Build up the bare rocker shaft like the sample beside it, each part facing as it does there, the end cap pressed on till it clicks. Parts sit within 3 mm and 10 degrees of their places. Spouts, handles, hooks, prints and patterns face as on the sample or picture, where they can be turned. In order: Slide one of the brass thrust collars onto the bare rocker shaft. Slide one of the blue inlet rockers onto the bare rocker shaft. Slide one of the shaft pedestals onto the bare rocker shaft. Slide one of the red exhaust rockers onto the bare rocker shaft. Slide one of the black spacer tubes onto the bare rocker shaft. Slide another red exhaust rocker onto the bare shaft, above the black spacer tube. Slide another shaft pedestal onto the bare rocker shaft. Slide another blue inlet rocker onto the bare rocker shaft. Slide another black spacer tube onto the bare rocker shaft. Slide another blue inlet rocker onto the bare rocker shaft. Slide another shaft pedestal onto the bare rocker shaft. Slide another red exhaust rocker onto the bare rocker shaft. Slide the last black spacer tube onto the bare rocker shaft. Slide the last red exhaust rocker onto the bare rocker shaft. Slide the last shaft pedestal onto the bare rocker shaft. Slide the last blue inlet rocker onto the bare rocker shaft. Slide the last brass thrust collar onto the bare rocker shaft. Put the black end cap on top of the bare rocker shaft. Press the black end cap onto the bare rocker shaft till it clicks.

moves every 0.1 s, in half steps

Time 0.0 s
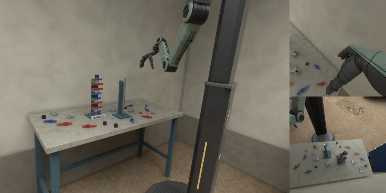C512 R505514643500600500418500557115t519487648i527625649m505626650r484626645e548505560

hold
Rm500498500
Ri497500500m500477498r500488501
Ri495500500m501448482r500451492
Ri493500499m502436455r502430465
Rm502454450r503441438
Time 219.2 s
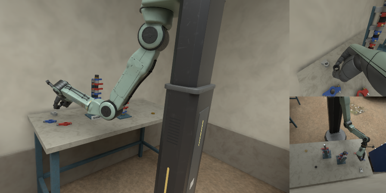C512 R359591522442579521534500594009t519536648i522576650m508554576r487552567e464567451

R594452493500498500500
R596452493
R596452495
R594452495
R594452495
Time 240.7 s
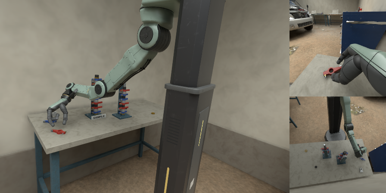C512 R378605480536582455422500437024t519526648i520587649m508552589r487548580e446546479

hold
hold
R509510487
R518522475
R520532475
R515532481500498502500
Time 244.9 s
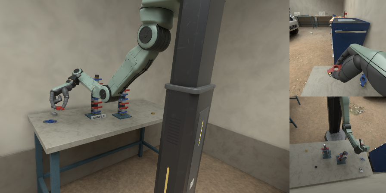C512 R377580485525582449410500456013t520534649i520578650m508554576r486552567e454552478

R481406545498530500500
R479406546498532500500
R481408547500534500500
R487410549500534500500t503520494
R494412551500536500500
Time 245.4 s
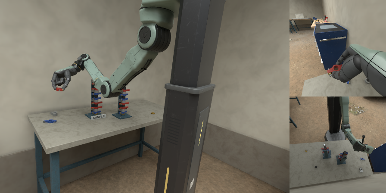C512 R371554498508582443401500486013t520534649i520578650m508554576r486552567e453547485

R504418554500536500500
R514428553500536500500
R526436554500536500500
R536444556500536500500
R546452555500536500500
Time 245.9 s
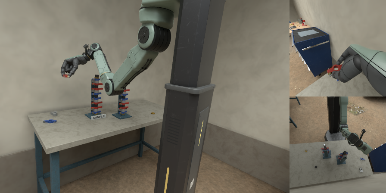C512 R377533514485582445403500525013t521534649i520578650m508554576r486552567e457544492

R556460556498536500500
R566470557498536500500
R574478557500534500500
R584486556500534498500
R590490556500534498500
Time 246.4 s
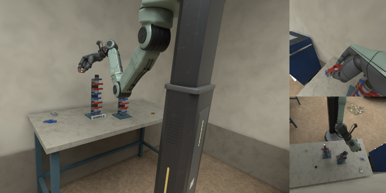C512 R397526531467582453418500557013t521534649i520578650m508554576r486552567e469548496

R592496554500534500500
R594500554500532500500
R594500554500532498500
R594502554500532498500t503519495
R592502552500532498500
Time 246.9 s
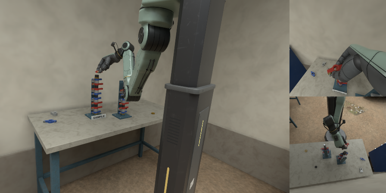C512 R423526546453582466441500580013t521534649i520578650m508554576r486552567e484553498

R592502552500532498500
R592500552500532498500
R592500552500532500500
R592502554500532500500
R590504552500532498500
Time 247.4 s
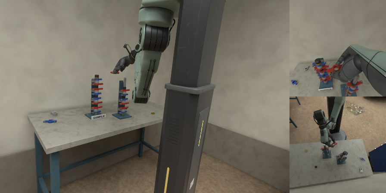C512 R448526561445581482469500595013t521534649i520578650m508554576r486552567e498555499

R583504546500528498500
R571504541500524498500
R554504532502520498500
R540504523502516500500
R523510512500510500500
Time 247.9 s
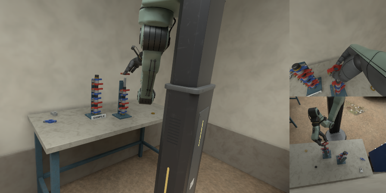C512 R465528570442581493488500599013t521534649i520578650m508554576r486552567e506556499

R508512505
R500510502
R500508500
R500506498
hold
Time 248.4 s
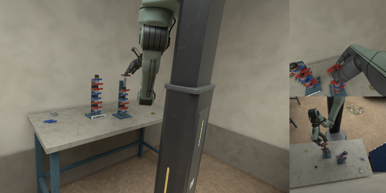C512 R465530571443582493488500599013t521534649i520578650m508554576r486552567e506557497

hold
hold
R500508500
R500516500
R502520500
R500520500
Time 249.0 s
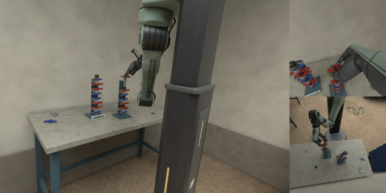C512 R465533571443582493488500599013t521534649i520578650m508554576r486552567e506559495

R500522500
R500524500
R500532500
R498542500
R498550500
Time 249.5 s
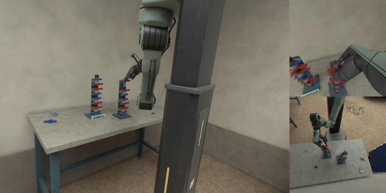C512 R465542571443582493488500599013t521533649i520577650m508554576r486552567e506563489

R500550498
R500540500
R498526500
R500512500
hold
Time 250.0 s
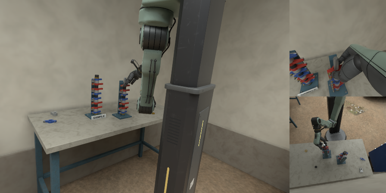C512 R465551571443582493488500599013t521533649i520577650m508554576r486552567e506566483

hold
R498502500t502515496i502485496
Rt501505499i501495499
Rt500499500i500501500
hold
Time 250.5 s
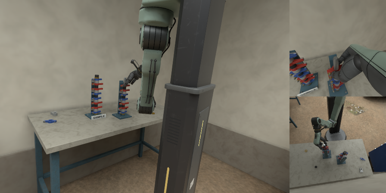C512 R465551571443582493488500599015t521532649i521578650m508554576r486552567e506566483

Ri500501500
Rt500499500
Rt500497500i499503500
Rt500493500i499507500m500499504r500498503
Rt499494500m500499507r501497507
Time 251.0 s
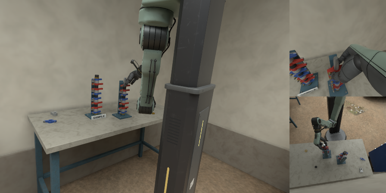C512 R465551571443582493488500599021t521528649i520583650m508554577r486552568e506566483

Rt499498500i500503500m500500507r501497508
Rm500500507r501498508
Rm500500503
R500496500t499501500m500500503r500500503
R500478498m500500503r500500502
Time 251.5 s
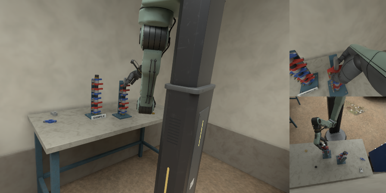C512 R465551571443582493488500599024t520526649i520586650m508553585r487548578e506566483

R496458496t499500500i500500499
R479448487500502500500t500498500i500502500m500500502
R460446477500504500500m500500502
R439448464500506500500
R423450455500508502500
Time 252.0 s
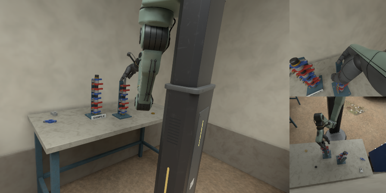C512 R457538566442582495492500600026t519525649i520588650m508553589r487548580e501563488

R414458452500508502500
R412466450500508502500
R410470448498508504500
R410472448498508504500
R408478448500510502500
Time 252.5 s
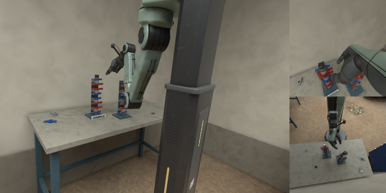C512 R432528552440580500500500600027t519525649i520588650m508553589r487548580e485561486

R406484450500510502500
R404494453500510502500
R405506455500510502500
R405520461500510504500
R405532467500512504500
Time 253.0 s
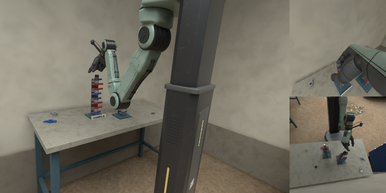C512 R405528540439579507511500599027t519524649i520588650m508553589r487548580e468561476

R408544472500512504500
R410554478500510504500
R417564484500510504500
R423572489500512504500
R429578495502512502500
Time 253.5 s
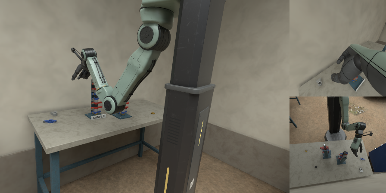C512 R381544535438577514522500598027t519524649i520588650m508553589r487548580e463564464

R434582499502510502500
R436586503500510504500
R438588504500510504500
R440588506500510504500
R442590506500510504500
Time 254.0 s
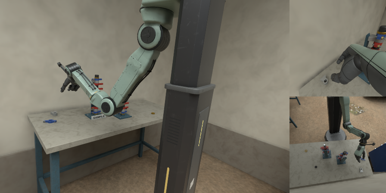C512 R363567536438576520531500595027t519524649i520588650m508553589r487548580e460564459

R444592506500508502500
R447590510500508502500
R453590511500508504500
R461590513500508502500
R471580514500506502500
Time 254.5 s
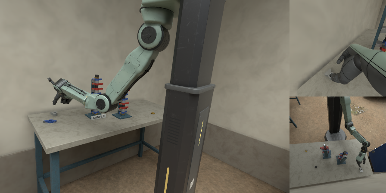C512 R348592538439575525538500592027t519524649i520588650m508553589r487548580e453560459

R483564515500504502500
R495548512
R501530512
R505518508
R502510506
